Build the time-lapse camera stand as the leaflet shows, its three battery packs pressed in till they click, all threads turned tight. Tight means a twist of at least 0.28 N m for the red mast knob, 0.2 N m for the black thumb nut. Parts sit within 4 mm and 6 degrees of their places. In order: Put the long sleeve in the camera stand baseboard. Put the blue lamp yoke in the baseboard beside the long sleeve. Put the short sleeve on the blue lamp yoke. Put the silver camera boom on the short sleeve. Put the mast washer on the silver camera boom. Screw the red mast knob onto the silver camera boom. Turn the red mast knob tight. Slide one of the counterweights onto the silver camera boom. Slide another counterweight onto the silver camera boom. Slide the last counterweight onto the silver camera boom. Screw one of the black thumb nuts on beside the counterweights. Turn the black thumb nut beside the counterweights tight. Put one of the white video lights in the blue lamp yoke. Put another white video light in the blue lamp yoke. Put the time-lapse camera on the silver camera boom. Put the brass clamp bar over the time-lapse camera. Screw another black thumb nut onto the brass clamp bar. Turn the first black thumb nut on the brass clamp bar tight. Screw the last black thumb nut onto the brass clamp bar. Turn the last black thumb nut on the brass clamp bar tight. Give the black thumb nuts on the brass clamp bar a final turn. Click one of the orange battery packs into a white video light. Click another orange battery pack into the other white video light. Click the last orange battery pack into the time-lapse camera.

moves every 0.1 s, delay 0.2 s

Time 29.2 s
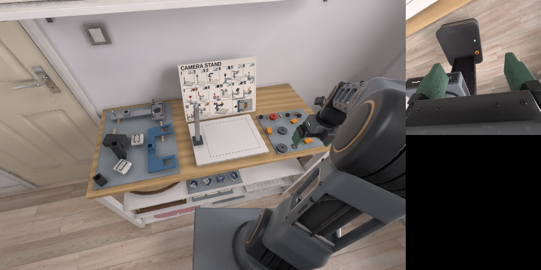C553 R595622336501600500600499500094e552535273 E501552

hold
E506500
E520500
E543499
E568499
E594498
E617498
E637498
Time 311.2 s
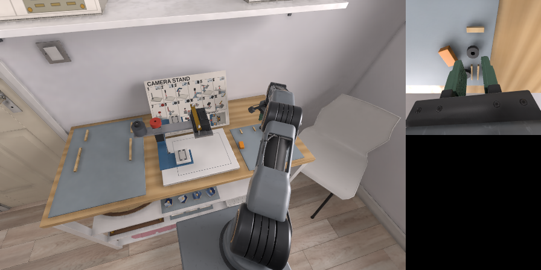C550 R584667414499600500458500591027e558588339 E485550

R499500500
hold
hold
hold
R500503500
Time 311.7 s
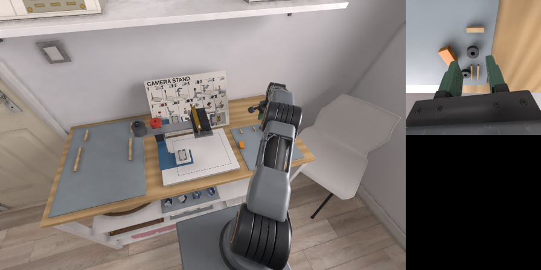C550 R584667414500600500458500591040e557588339 E485550

R500508500
R501515500
R501521500
R501522500
R501520500
R501515500
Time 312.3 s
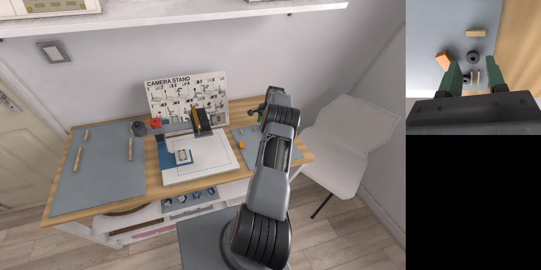C550 R584673414500600500458500591040e558592340 E485550

R500509500
R500504500
hold
R500500500
hold
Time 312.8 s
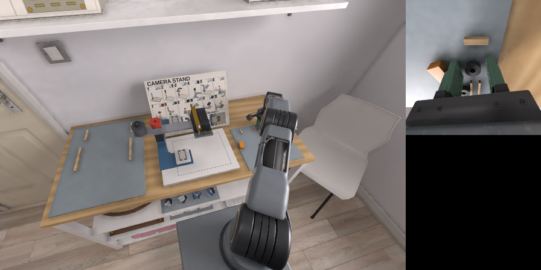C550 R584680414500600500458500591040e558596341 E485550

hold
R500500500500500500460
hold
hold
hold
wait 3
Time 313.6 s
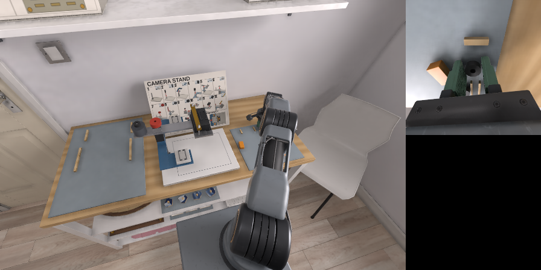C550 R584680414500600500458500591024e558596340 E485550

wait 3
R499495500
R498488499500499500500
R493478496500496500500
R486470493500494500500
R477464489500491500500
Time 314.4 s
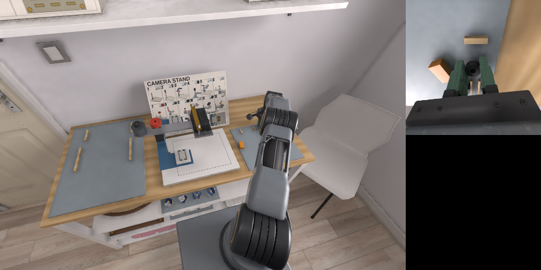C550 R584677414500600500457500590022e558594340 E485550

R471463485500488500500
R468462483499487500500
R467462482499486500500
R466462482500486500500
R466461482500486500500
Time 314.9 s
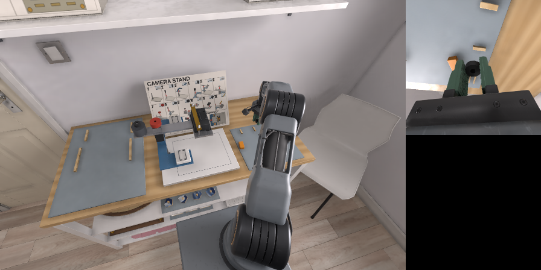C550 R571659408501600501441500581022e551572333 E485550

R466462483499486500500
R466462483499486500500
R466462482499486500500
R467462482500486501500
R467462483500486501500
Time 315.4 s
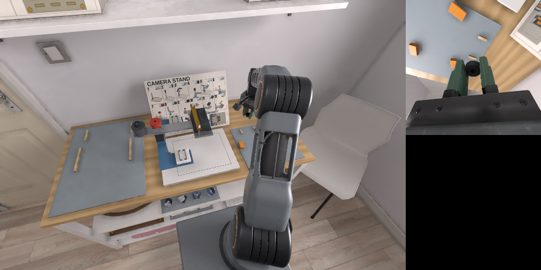C550 R553638398501600501422501563022e541554320 E485550

R466462483499486500500
R466461483499486500500
R466462483500486500500
R465465484500486500500
R462469485499486500500
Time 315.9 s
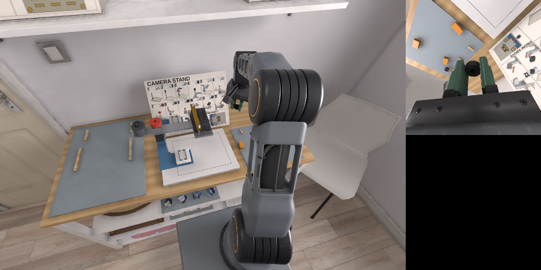C550 R535618388501600501409501541022e533544306 E485550

R458478488499486501500
R453488492500486501500
R450495497500486500500
R449499502500487500500
R454503506500488501500
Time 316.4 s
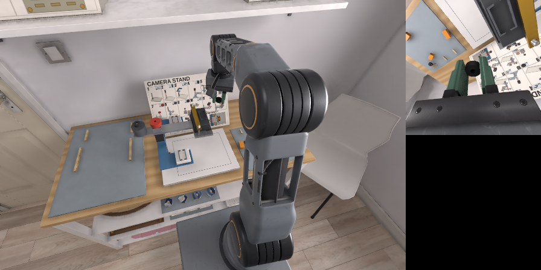C550 R513604381501600501401501515022e527540298 E485550

R462506508500489501500
R475507507500493500500
R486507504500497500500
R495504502
hold
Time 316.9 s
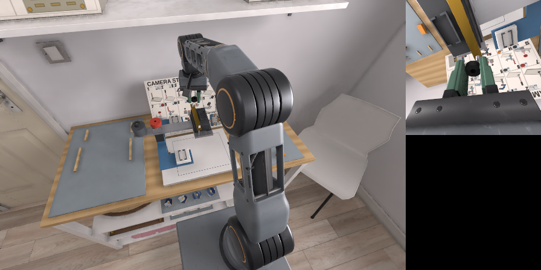C550 R491605383501600501400501495022e520544304 E485550

hold
R500500500
hold
R500502500
R501504501500499501500
R501507501
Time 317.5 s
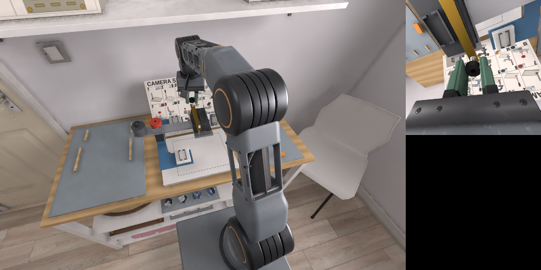C550 R489606384501600501400501494022e519544305 E485550

R501508501
R500508501
R500507500
R500505500
R500503500
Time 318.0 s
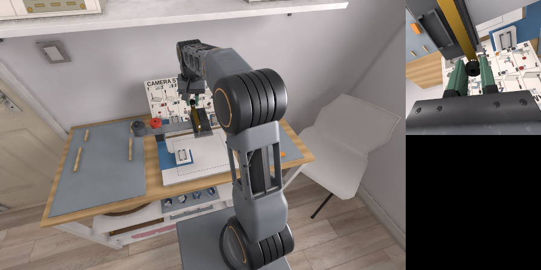C550 R490610384500600501400500493022e519545305 E485550

hold
hold
R500503500500523500500
R500503500500546500500
R500503500500554500500
R500503500500555499500
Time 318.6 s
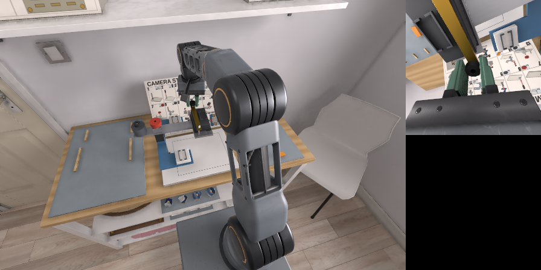C550 R490611384500600501400500506022e519545306 E485550

R500503499499555499500
R500503499499555500500
R500503499500556500500
R500503499499555499500
R499503499499555500500
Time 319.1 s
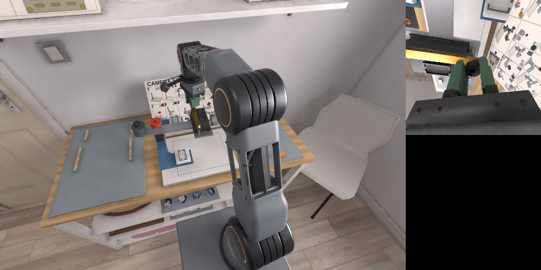C550 R490611384500600501453499588022e519545306 E485550

R499503499500555500500
R499503500499555500500
R499503500499555500500
R499503500500556499500
R499503500500556499500
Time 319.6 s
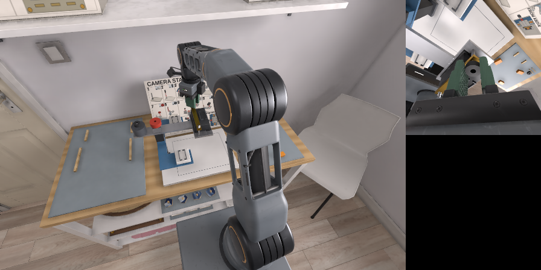C550 R490611384500600500551500586022e519545306 E485550

R499503500500555500500
R499503500500555500500
R499502500499555499500
R499503500499555499500
R500503500500555499500
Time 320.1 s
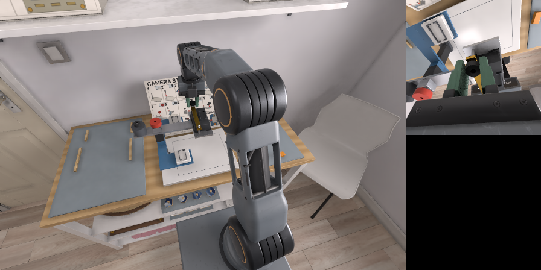C550 R490611384500600500600500501022e519545306 E485550

R500503500500555499500
R500503500500555499500
R500503500500556499500
R500503500499555499500
R500503500499555499500
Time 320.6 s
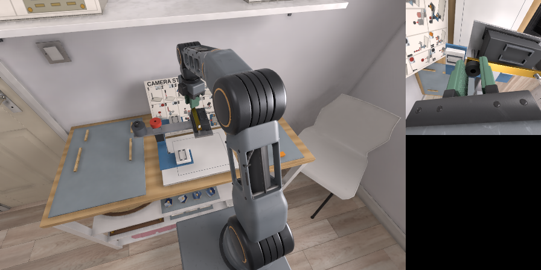C550 R489611384500600500553501415022e519545306 E485550

R500503500500556499500
R500503500500556499500
R501503500499555499500
R501502500499551499500
R500502500500532499500
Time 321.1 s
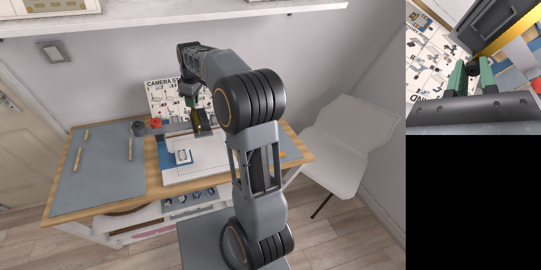C550 R489611384500600500454500411022e519545306 E485550

R500502500500512499500
hold
hold
R500502500500500500514
hold
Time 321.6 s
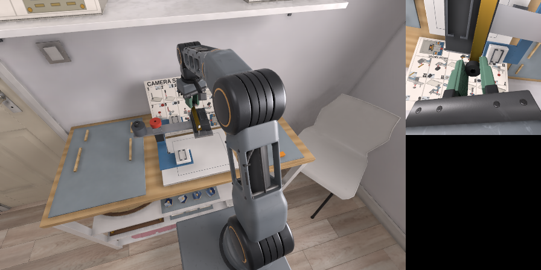C550 R489611384500600500418500443022e519545306 E485550

hold
R500502500
hold
hold
R500500500500497500500
R500500500500477500500
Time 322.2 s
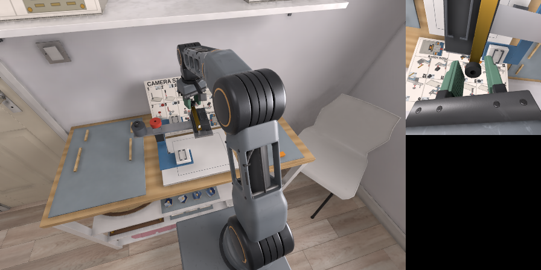C550 R489612384500600500418500443036e519545306 E485550

R500500499500456500500
R500500499500447500500
R500499500500446501500
R500499500500445501500
R500500500500445500500
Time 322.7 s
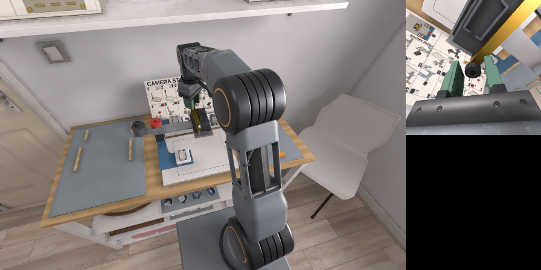C550 R489612384500600500459500409036e519545306 E485550

R500500499500445500500
R500500500500445501500
R501500500500445501500
R501500500500445500500
R500499500500445500500
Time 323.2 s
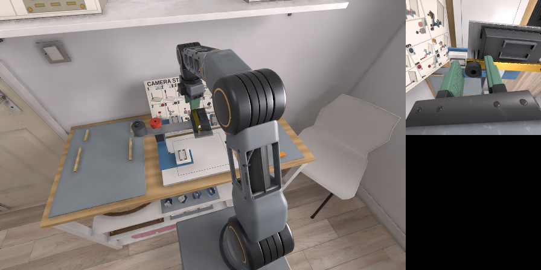C550 R489611384500600500557500418036e519545306 E485550

R500499500500445501500
R500500500500445501500
R500500500500445500500
R500500500500445500500
R500500500500445501500
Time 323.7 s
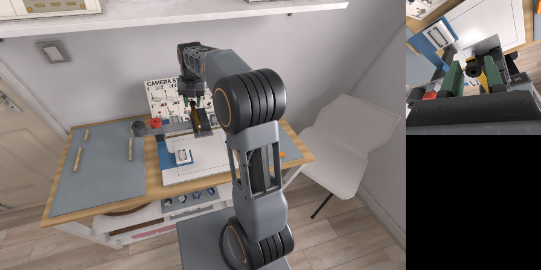C550 R490611384500600500600500507036e519545306 E485550

R500500500500445501500
R500499500500445501500
R500499500500445500500
R501500500501446500500
R500500500501445501500
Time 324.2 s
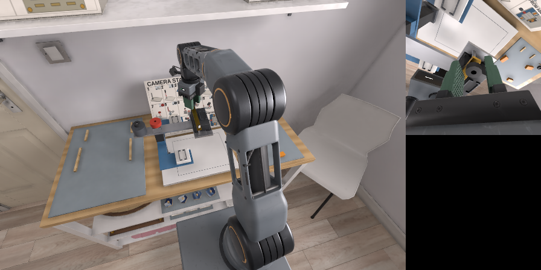C550 R489611384500600500544501590036e519545306 E485550

R500499500500445501500
R500500500500445500500
R500500500500445500500
R500500500500445501500
R500500500500445501500
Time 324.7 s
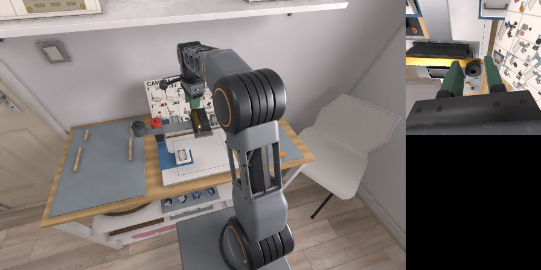C550 R490611384500600500446500584036e519545306 E485550

R500500500500445501500
R500499500500448500500
R500499500501468500500
R500500500
R500500500500499500500
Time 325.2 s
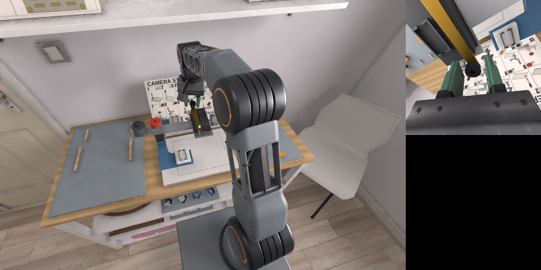C550 R490611384500600500400500498036e519545306 E485550

hold
R500500500500500500479
hold
hold
hold
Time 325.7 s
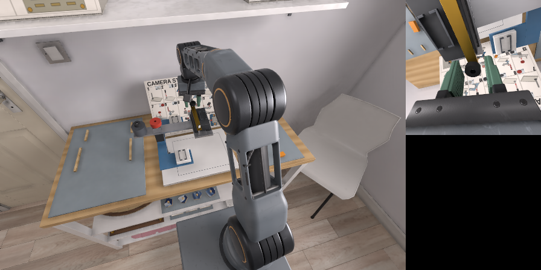C550 R489611384500600500401500488036e519545306 E485550

hold
hold
R500500500500504500500
R500500500500523500500
R500500500500543500500
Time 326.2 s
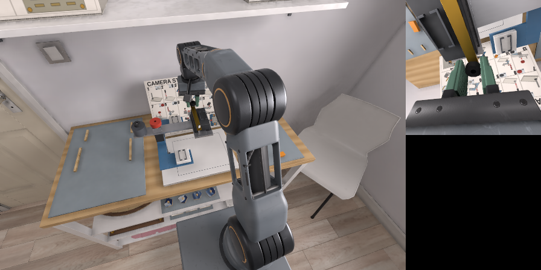C550 R490611384500600500401500489024e519545306 E485550

R500500500500553500500
R500500500500555500500
R500500500500555500500
R500500501500555499500
R499500501499555499500
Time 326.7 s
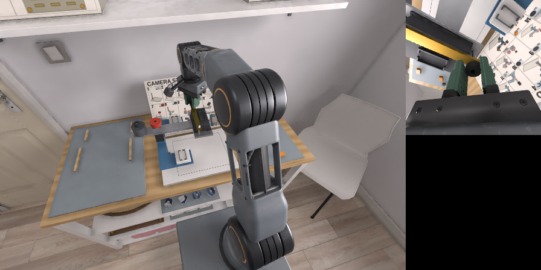C550 R490611384500600500426500567024e519545306 E485550

R499500501500555500500
R500500500500555500500
R500500500500555499500
R500500500500555499500
R500500500500555500500
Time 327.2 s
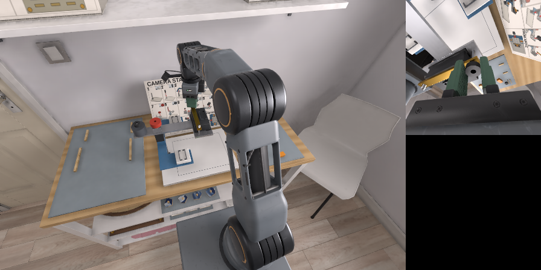C550 R489611384500600500519500598024e519545306 E485550

R500500500500555500500
R500500500500555500500
R500500500500555499500
R499500501499555499500
R499500501500555500500
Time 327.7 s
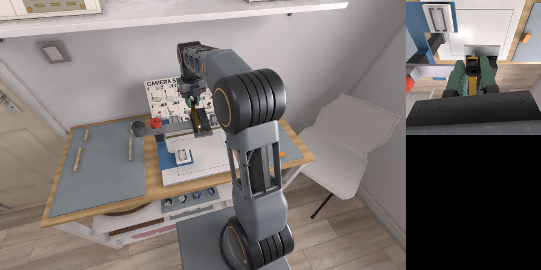C550 R489611384500600500594500533024e519545306 E485550

R499500501500555500500
R500500500500555499500
R500500500500555499500
R500500500500555499500
R500500500500555499500
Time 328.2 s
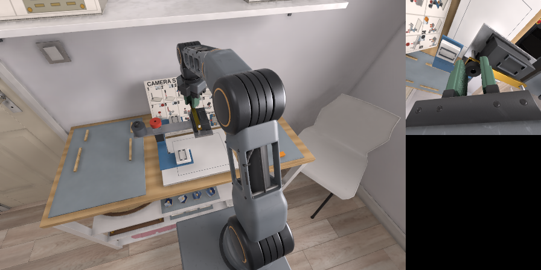C550 R489611384500600500577500436024e519545306 E485550

R500500500500555499500
R499500500500555500500
R499500500500555500500
R499500500499555500500
R500500500499555500500
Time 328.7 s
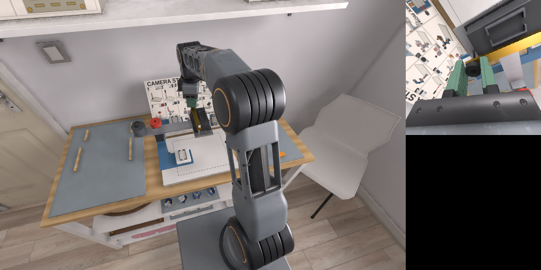C550 R489611384500600500484500401024e519545306 E485550

R500500500500552499500
R500500500500532499500
R500500500500511500500
R500500500500502500500
hold
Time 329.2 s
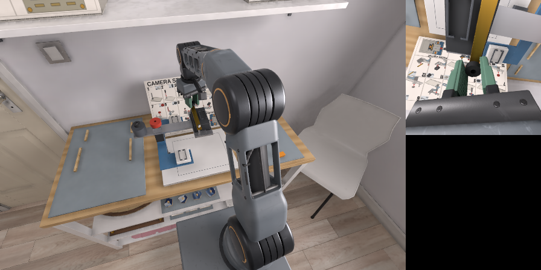C550 R489611384500600500418500443024e519545306 E485550

hold
R500500500500500500513
hold
hold
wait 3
R500500500500496500500
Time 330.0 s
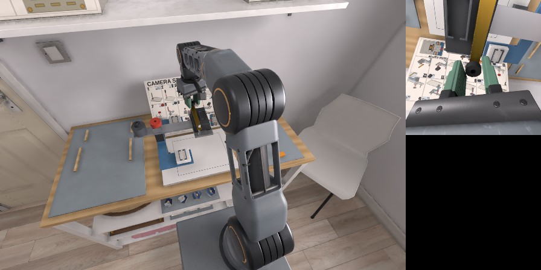C550 R489611384500600500418500443033e519545306 E485550

R500500500500477500500
R500500500500457500500
R500500500500447501500
R500500500500445501500
R500500501500445501500
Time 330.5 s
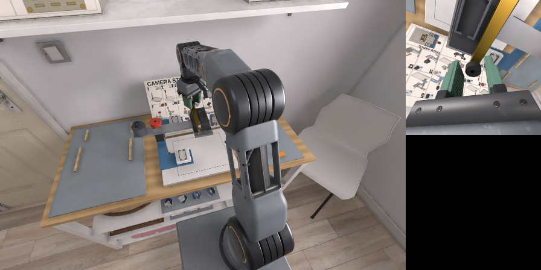C550 R489611384500600500441500419037e519545306 E485550

R500500500500445500500
R500500500500445500500
R500500500500445501500
R500500500500445501500
R500500500500445501500
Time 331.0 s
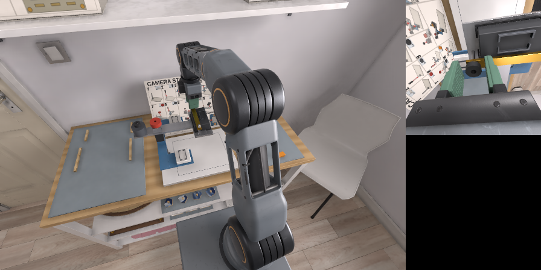C550 R489611384500600500539500408037e519545306 E485550

R500499500500445501500
R500500500500445500500
R500500500501445500500
R500500500500445501500
R500500500500445501500
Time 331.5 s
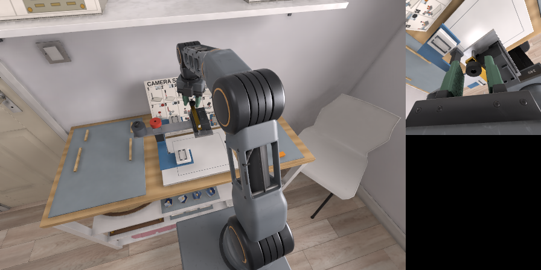C550 R489611384500600500599500487037e519545306 E485550

R500500500500445500500
R500500500500445500500
R500500500500445501500
R501500500500445501500
R501500500500445501500
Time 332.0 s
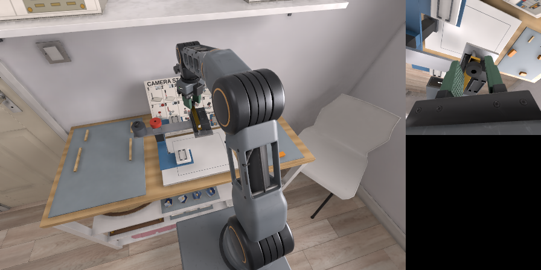C550 R489611384500600500562500579037e519545306 E485550

R500500500501445500500
R500500500501445500500
R500499500500445500500
R500500500500445501500
R500501500500445501500
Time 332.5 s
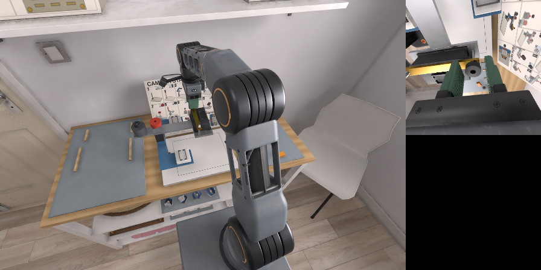C550 R489611384500600500464500593037e519545306 E485550

R500500500500445500500
R500499500500445500500
R500500500500449501500
R500500500500468501500
hold
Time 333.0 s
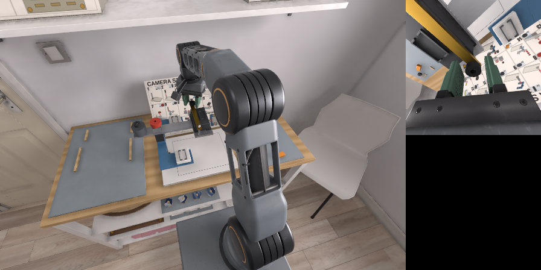C550 R489611384500600500401500517037e519545306 E485550

hold
hold
R500500500500500500479
hold
hold
hold
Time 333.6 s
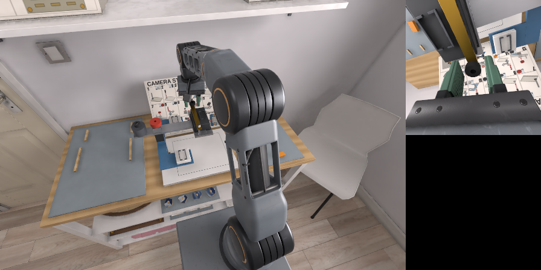C550 R489611385500600500401500488037e519545306 E485550

hold
hold
hold
hold
R500500500500512500490
R500500500500534500500
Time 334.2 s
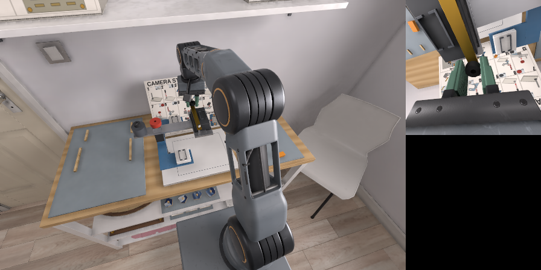C550 R489611385500600500401500488024e519545306 E485550

R500500500500550499500
R500500500500555499500
R500500500500555499500
R499500500500555499500
R499500500500555499500
